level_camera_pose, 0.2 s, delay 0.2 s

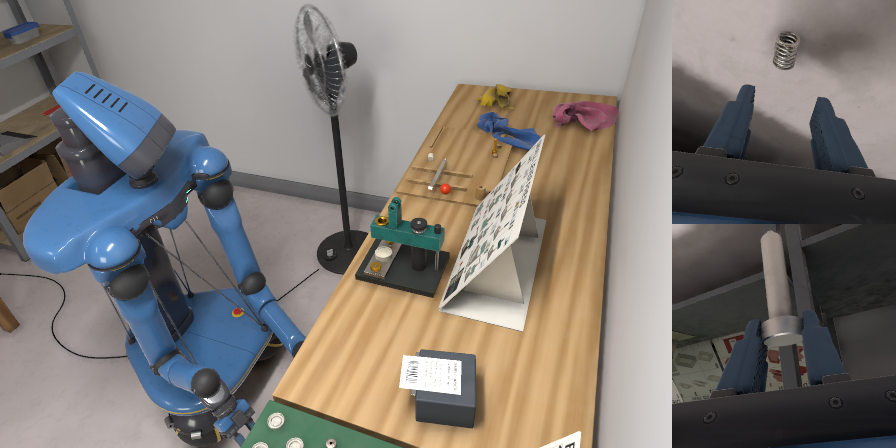R -345 1315 736, 53 73 -43, 62 0 78, 33. L -164 1601 1113, 36 93 6, -14 -1 99, 50. Base. Camera 1717, -6 61 79, 100 10 0
R414829434553573457562500578033 L459900528536593506486499599050 B500500500

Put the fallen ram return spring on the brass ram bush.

R414829434553573457562500578000 L461903528527596504486500599050
